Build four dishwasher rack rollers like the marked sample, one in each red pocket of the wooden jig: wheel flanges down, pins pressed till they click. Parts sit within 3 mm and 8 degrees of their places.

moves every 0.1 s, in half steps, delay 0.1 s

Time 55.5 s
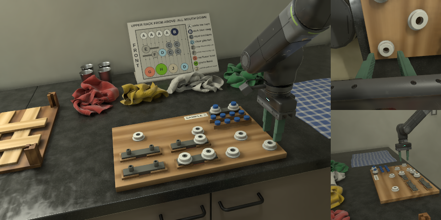C529 R567618412500600500481500598044e565493348

hold
hold
hold
R500522500
R500544500
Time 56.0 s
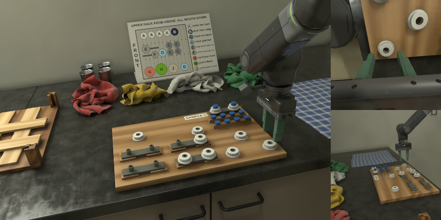C529 R566619412500600500481500598044e565493348

R500544497
R500528497500500500460
R500512497500500500460
R501502499500500500460
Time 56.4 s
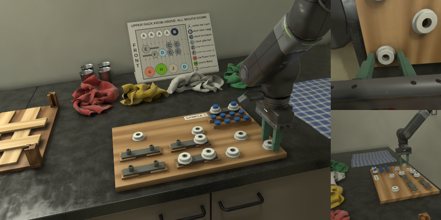C529 R566627412500600500481500598042e564497353

R501498499500500500468
R500496497
R495482497
R485464498
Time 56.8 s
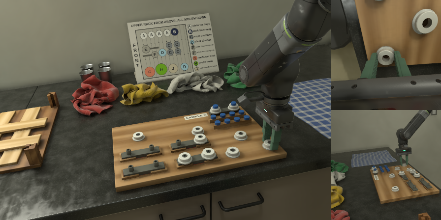C529 R566627412500600500481501598032e564497353

R452436500
R418418501
R392428500
R382452500
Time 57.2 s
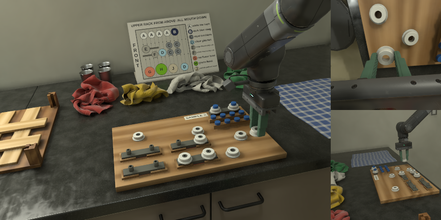C529 R553613413501600500481500598032e561492345

R378476502
R377492500
R377500500501500501500
R380500500
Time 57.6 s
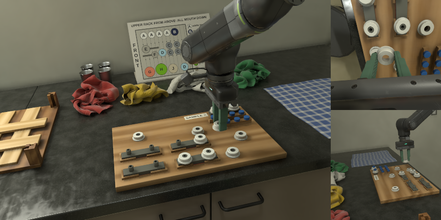C529 R527608413501600500481501598032e550493342

R380498500
R380498500
R380498500
R387498499
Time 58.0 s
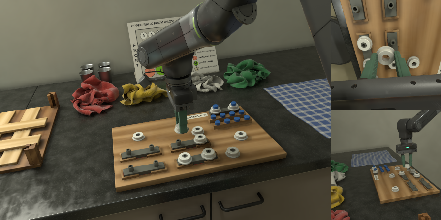C529 R500608414501600500481500598032e537500343

R411498499
R441498499
R473498500
R493498498
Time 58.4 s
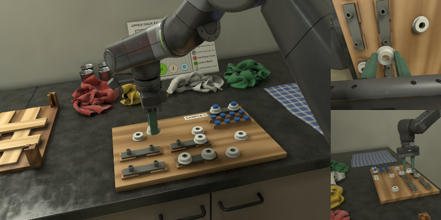C529 R483609415501600500481500598032e526507344

hold
hold
R496528496
R490556495
R492556497
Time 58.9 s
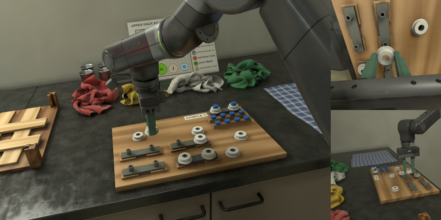C529 R482611414500600500481500598032e525508345

R499536499
R503522497
R503518497
R501510499
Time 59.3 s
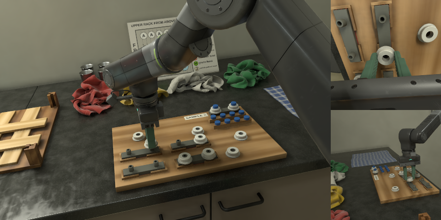C529 R481620414500600500481500598032e522512347

hold
hold
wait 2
R503506497
R503514497500500500514
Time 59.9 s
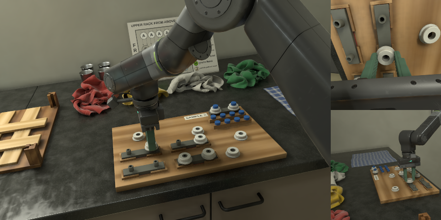C529 R481622414500600500481500598032e522513348

R501510499500500500512
R501502499
hold
R501496499
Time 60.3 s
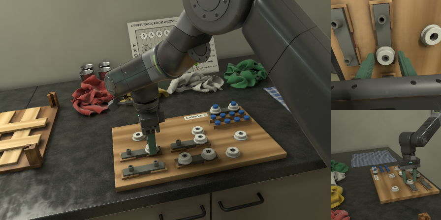C529 R481624414500600500481500598046e521514348

R501478499
R500462500
R492466515
R478484538
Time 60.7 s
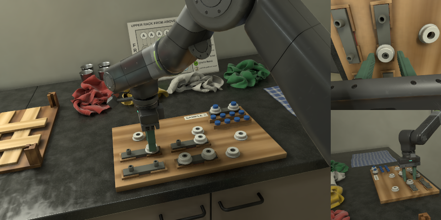C529 R481620414500600500481500598044e522512347

R462498569
R451500586
R458500576
R470498551
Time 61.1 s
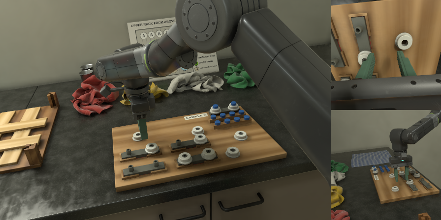C529 R473618428501600500481500598044e518524355

R486496523
hold
R501496499
hold
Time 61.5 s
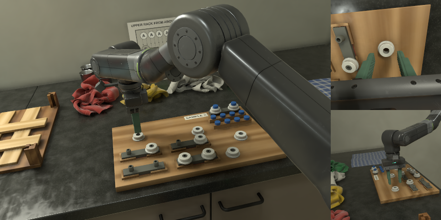C529 R469619435501600500481500598044e515533359

R501502499
R501522499
R501540499
R503540497
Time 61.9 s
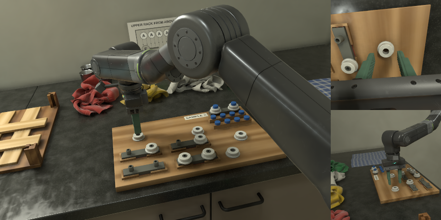C529 R469620435500600500481500598044e515534359

R503528497500500500460
R501512499501500501460
R501502499501500501460
hold
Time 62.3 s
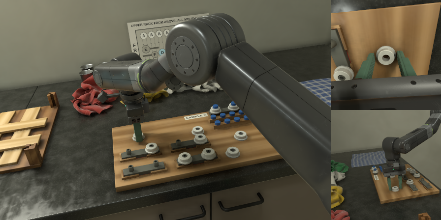C529 R469627435500600500481500598044e514536360

hold
hold
R501498499500500500461
hold
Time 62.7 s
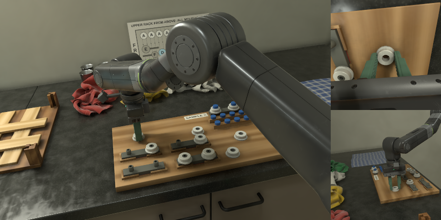C529 R469627435500600500481500598032e514536360

R500494494
R500480476
R497462452
R492434419
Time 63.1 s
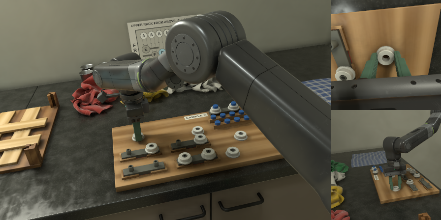C529 R468626433500600500481500598032e514534359

R489416397
R491426409
R497452436
R499478469
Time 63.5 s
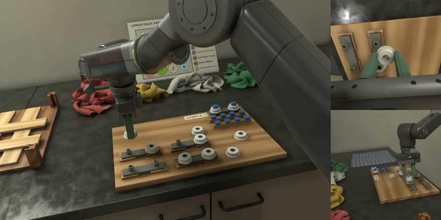C529 R466611415500600501481499598032e517516346

R501492489
hold
hold
R495528497
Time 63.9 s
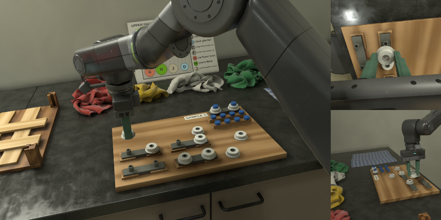C529 R466609411500600500481500598032e517513343

R490556495
R493556495
R499534499
R503522497
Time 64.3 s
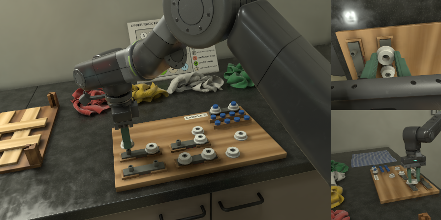C529 R464618411500600500481500598032e515517345

R503518497
R501510499
hold
hold
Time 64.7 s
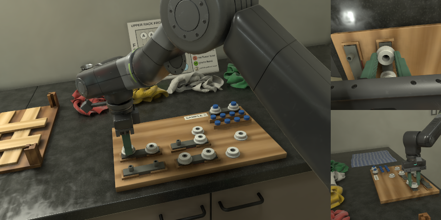C529 R464622411500600500481500598032e514519346

hold
R503506497
R503514497500500500514
R501510499500500500512
hold
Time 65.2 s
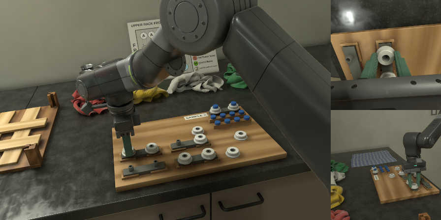C529 R464623411500600500481500598032e513520346

hold
hold
hold
R503496497
R506478500
